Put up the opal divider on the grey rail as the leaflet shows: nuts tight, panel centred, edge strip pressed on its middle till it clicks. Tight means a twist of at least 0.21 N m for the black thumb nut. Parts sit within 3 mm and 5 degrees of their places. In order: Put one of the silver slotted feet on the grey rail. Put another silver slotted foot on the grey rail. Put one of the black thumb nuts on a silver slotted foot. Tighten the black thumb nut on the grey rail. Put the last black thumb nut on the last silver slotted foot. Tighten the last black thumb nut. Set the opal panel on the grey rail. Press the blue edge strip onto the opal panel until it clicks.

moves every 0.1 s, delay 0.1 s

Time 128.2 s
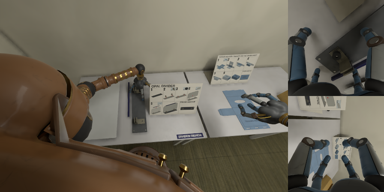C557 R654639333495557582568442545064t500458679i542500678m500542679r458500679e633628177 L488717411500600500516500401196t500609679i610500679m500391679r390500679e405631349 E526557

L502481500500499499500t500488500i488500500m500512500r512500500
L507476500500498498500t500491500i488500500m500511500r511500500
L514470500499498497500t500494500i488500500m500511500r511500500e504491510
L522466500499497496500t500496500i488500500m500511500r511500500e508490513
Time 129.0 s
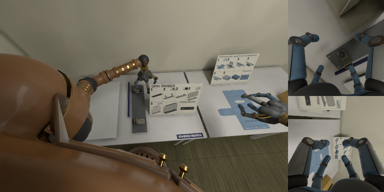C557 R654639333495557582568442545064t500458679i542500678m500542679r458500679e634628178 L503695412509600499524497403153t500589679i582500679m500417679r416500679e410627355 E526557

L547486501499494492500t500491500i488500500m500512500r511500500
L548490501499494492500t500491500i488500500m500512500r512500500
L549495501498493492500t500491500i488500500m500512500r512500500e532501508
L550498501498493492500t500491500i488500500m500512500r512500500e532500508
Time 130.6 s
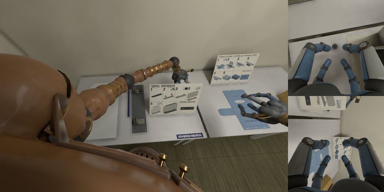C557 R654639332495557582568442545064t500458679i542500678m500542679r458500679e633628177 L591698414550586495553465423062t500543679i538500678m500461679r462500679e468626360 E526557

L516512501500496496500i501500500
L509508501
L503503500501499498500
L499500500
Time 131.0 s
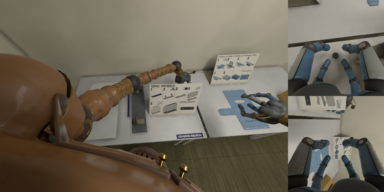C557 R654639332495557582568442545064t500458679i542500678m500542679r458500679e633628177 L600704415555583496554461426063t500541678i540500679m500459679r460500679e477626357 E526557

hold
L498499499500500500500
hold
hold
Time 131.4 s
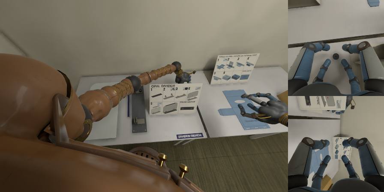C557 R654639332495557582568442545064t500458679i542500678m500542679r458500679e633628177 L600704415556583496554460426063t500541678i540500679m500459679r460500679e477627357 E526557

hold
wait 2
L497498500
hold
L498499499
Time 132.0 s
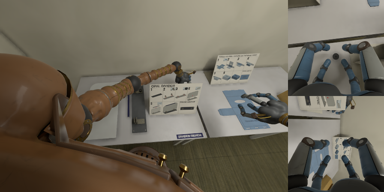C557 R654639332495557582568442545064t500458679i542500678m500542679r458500679e633628177 L600704415556583496554460426063t500541678i540500679m500459679r460500679e477627357 E526557

hold
hold
L501505499
L503512499
L505520499
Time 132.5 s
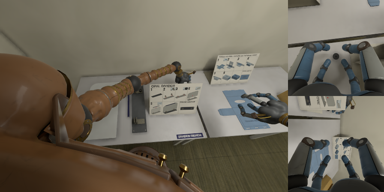C557 R654639332495557582568442545064t500458679i542500678m500542679r458500679e633628177 L601706415556583496554460426063t500541678i540500679m500459679r460500679e479626356 E526557

L506524499
L504522498
L501516499
L499509499501499500500
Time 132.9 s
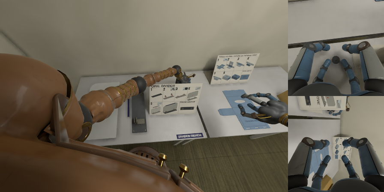C557 R654639332495557582568442545064t500458679i542500678m500542679r458500679e632628177 L603716415556583496554460426063t500541678i540500679m500459679r460500679e487625353 E526557

L498503499
L498501498
hold
hold
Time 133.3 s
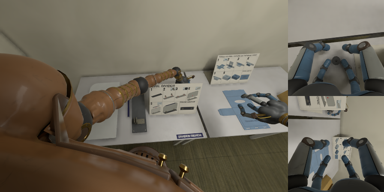C557 R654639332495557582568442545064t500458679i542500678m500542679r458500679e633628177 L603718415556583497554460426063t500541678i540500679m500459679r460500679e488626353 E526557

hold
Lt500495500i495500500m500506500r505500500
L498498499t500490500
Lt500496500i495500500m500506499r505500500
Lt500496500i495500500m500506500r505500500
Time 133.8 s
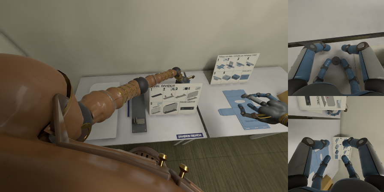C557 R654639332495557582568442545064t500458679i542500678m500542679r458500679e633628177 L603719415556583497555460426054t500536679i537500679m500463679r463500679e488626353 E526557

Lt500500501i498500500m500501500r502500500
Lt500493498i491500496m500510496r509500496
Lt500485492i479500489m500522488r521500489
Lt500480489i472500484m500530483r529499484
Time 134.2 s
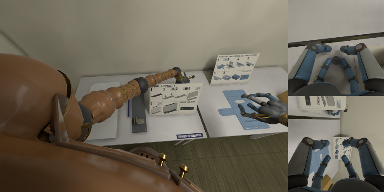C557 R654639332495557582568442545064t500458679i542500678m500542679r458500679e633628177 L603719415556583497555460426045t500532679i532500678m500467679r467501678e488626353 E526557

Lt500488493i482500490m497523487r523496488
L498499499t500497499i495500498m493516492r516492492
Lt500506504i505499504m493507497r508491497
L498499499t500509505i509499505m493503499r503490499
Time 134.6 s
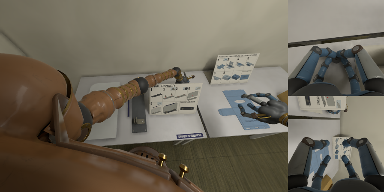C557 R654639332495557582568442545064t500458679i542500678m500542679r458500679e633628177 L603719415556583497554460426018t500516670i512501668m507478673r476509674e489625353 E526557

Lt500509504i511500506m493501500r501491500
Lt500511506i517500509m495491505r492492505
Li512500506m494491505r492494505
Li507500504m493493504r494493504
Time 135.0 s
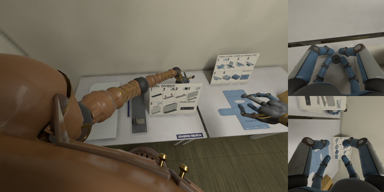C557 R654639332495557582568442545064t500458679i542500678m500542679r458500679e633628177 L603719415556583497554460426035t500527676i524500675m505472677r471504677e489625353 E526557

Li502500501m494497502r497495502
Lm496499501r499496501
Lm498501500r501498500
Lt500499500i499500500m499503499r503499499
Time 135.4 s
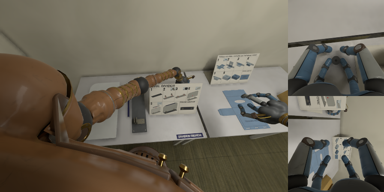C557 R654639332495557582568442545064t500458679i542500678m500542679r458500679e633628177 L603719415556583497554460426047t500531679i531500679m499465681r465498681e489625353 E526557

Lt500497499i497500499m501508497r508501497
Lt500493497i490500496m501515494r515501494
Lt500489495i484500493m501520491r521501491
Lt500502501i502500502m499501500r501498500
Lt500505503m496498501
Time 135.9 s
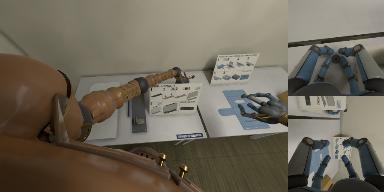C557 R654639332495557582568442545064t500458679i542500678m500542679r458500679e633628177 L603719415556583497555460426030t500523675i519500674m505473677r474506678e489625353 E526557

Li509500504r496495501
Lm495501500r499495500
Lr501495499
Lm496502499
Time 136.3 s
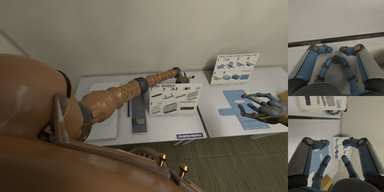C557 R654639332495557582568442545064t500458679i542500678m500542679r458500679e633628177 L603719415556583497555460426041t500529679i529500679m501468680r468501680e489625353 E526557

Lm497504499r503496499
Lm497504498r504497498
L498497498m497505498r505497498
Lm497506498r506497498
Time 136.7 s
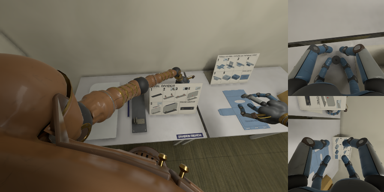C557 R654639332495557582568442545064t500458679i542500678m500542679r458500679e633628177 L603719415556583497555460426042t500529679i529500679m500468680r467500680e489625353 E526557

Lm497506498r506497498
Lr507497498
Lm497507497
Lr507497497
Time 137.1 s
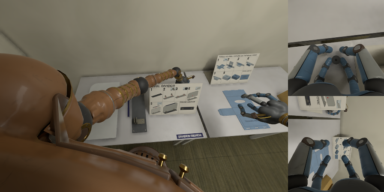C557 R654639332495557582568442545064t500458679i542500678m500542679r458500679e633628177 L603719415556583497555460426042t500529679i529500679m500468680r468500680e488626353 E526557

Lm497508497r507496497
Lm497508497
Lr507496497
Lm496508497r508495497
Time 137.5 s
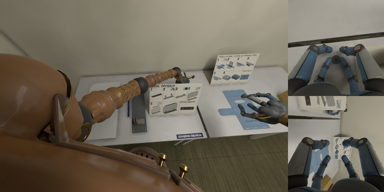C557 R654639332495557582568442545064t500458679i542500678m500542679r458500679e633628177 L603719415556583497555460426041t500529679i529500679m501469679r469501679e488626353 E526557

L497497499
L497494498
L494489498m495509496r508495497
L488486498
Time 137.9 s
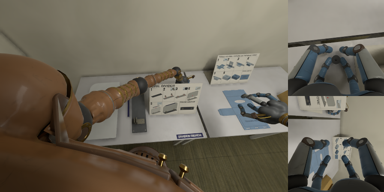C557 R654639332494557582568442545064t500458679i542500678m500542679r458500679e632628177 L603716415556583497555461426040t500529679i529500679m501469679r470501679e485627353 E526557

L480484499r508494496
L472484499m494509496
L465484501r509494496
L456487501e460512501
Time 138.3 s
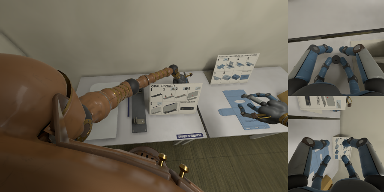C557 R654639332494557582568442545064t500458679i542500678m500542679r458500679e633628177 L592710415556583498555461426040t500529679i529500679m501470679r470501679e469633354 E526557

L450490500r509493496e457513498
L448493501m493510496e459514494
L448494501e462513492
L447494501e464511490
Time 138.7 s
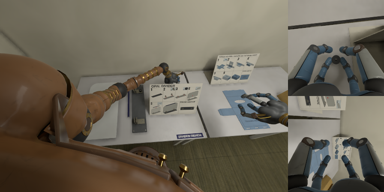C557 R654639332494557582568442545064t500458679i542500678m500542679r458500679e633628177 L573706416556583498555461426040t500529679i529500679m501470679r470501679e454638353 E526557

L447494500r509492496e465510488
L447493499e467510487
L448493497499500500500m492511496r510492496e468510484
L448493495499498500500e469511481
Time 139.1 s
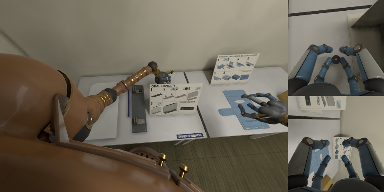C557 R654639332494557582568442545064t500458679i542500678m500542679r458500679e633628177 L550703416556583498555461426040t500529679i529500679m501470679r470501679e437644346 E526557

L448492493499497500500m492511495
L448492490499497501500r510491496
L449492488499497501500r511491496
L449492487499497500500m492511495r511491495e477511472
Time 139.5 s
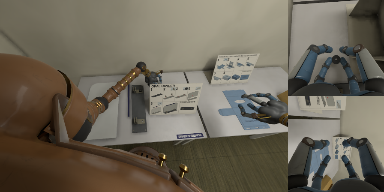C557 R654639332494557582568442545064t500458679i542500678m500542679r458500679e633628177 L528700413556583501559461429040t500529679i529500679m501470679r469501679e423651334 E526557

L450492486499496500500e479510472
L451492485499496501500r512491495
L453492482498497501500r512490495
L457493477498498500500m491511495
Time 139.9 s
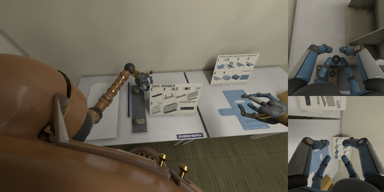C557 R654639333494557582568442545064t500458679i542500678m500542679r458500679e634628178 L507696407556583505563461433040t500529679i529500679m501470679r469501680e414658318 E526557

L462494474499498500500r512490494e496512465
L471496472499499501500
L477497471m491512494r513490494e514512468
L483498474r513490494e521512471
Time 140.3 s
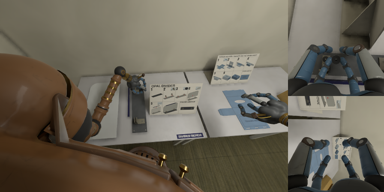C557 R655639333494557582568442545064t500458679i542500678m500542679r458500679e634628178 L491693395556582507565461435040t500529679i529500679m501470679r470501679e416666297 E526557

L490500480e520509481
L494501486r513489493e518507488
L495501488e521506489
L496501488499500501500m490513494e527506489
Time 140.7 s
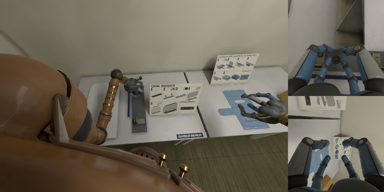C557 R654639333494557582568442545064t500458679i542500678m500542679r458500679e634628178 L487693388556583506565461435040t500529679i529500679m501470679r470501679e427670288 E526557

L496501488e542507488
L496500487e556505489
L497501487e554502491
L498502486e545499492
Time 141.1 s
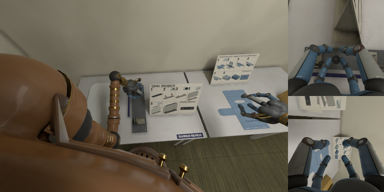C557 R654639333495557582568442545064t500458679i542500678m500542679r458500679e634628178 L486693384556582506565460435040t500529679i529500679m501470679r470501679e445672283 E526557

L497502483r513488494e539497490
L498503479m490514493e532496486
L499504477e520498483
L499504476m489515493e508499481
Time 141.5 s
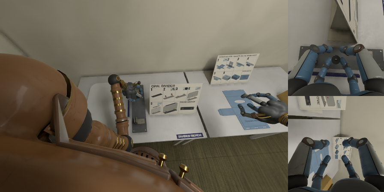C557 R654639333495557582568442545064t500458679i542500678m500542679r458500679e633628178 L485693377556582507566460436040t500529679i529500679m501470679r470500679e465671278 E526557

L500505473r514488493e508498476
L505509465e522494468
L510512458
L513514453
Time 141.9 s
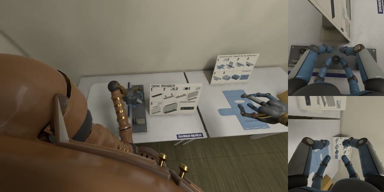C557 R654639333494557582568442545064t500458679i542500678m500542679r458500679e634628178 L487697361556583507566461436040t500529679i529500679m501470679r470500679e478667261 E526557

L513515451m489515493r515488493
L513515453
L512513457
L510511464m488516493e520480466
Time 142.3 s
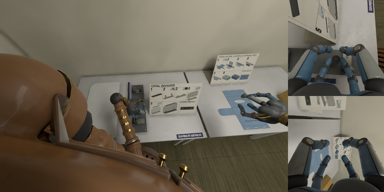C557 R654639333494557582568442545064t500458679i542500678m500542679r458500679e633628179 L493703342556583507566461435040t500529679i529500679m501470679r470500679e491658242 E526557

L507509472e515483475
L505507480
L503504488m489517492r516487492
L500501494
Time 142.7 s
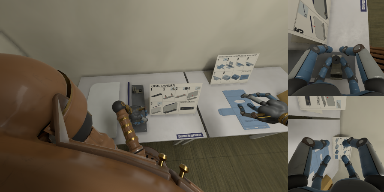C557 R654639333494557582568442545064t500458679i542500678m500542679r458500679e633628179 L495706333556583506565461435040t500529679i529500679m500469679r470500679e496653234 E526557

hold
hold
Lm489517491
hold
Lm489518491r517487492
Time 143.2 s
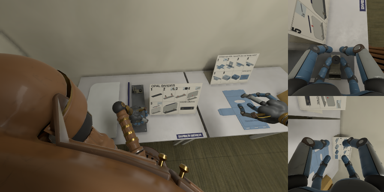C557 R654639333495557582568442545064t500458679i542500678m500542679r458500679e633628179 L495706332556583506565461435040t500529679i529500679m500470679r470500679e496652232 E526557

Lr517487491
hold
hold
Lm488518491
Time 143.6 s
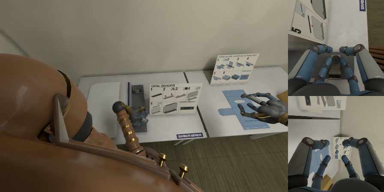C557 R654639333495557582568442545064t500458679i542500678m500542679r458500679e633628179 L496706332556583505565461435040t500529679i529500679m500470679r470501679e496652233 E526557

L499501501r518487491
L500501501
hold
hold
L498501500r518486491
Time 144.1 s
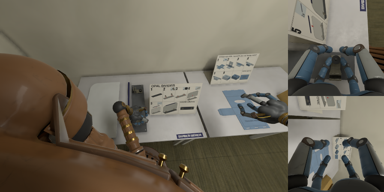C557 R654639333495557582568442545064t500458679i542500678m500542679r458500679e633628179 L496706332556583505565461435040t500529679i529500679m500470679r470501679e496652233 E526557

L498503500
L497505500
L497506500m488519491r519486490
L497506500
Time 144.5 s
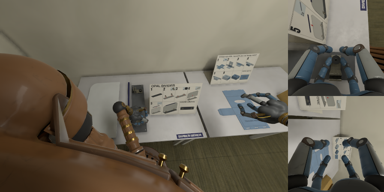C557 R654639333495557582568442545064t500458679i542500678m500542679r458500679e633628179 L495708333556583505565460435040t500529679i529500679m500470679r470500679e496652233 E526557

L497506499
L498506499m488519490
L499506499
L499506500
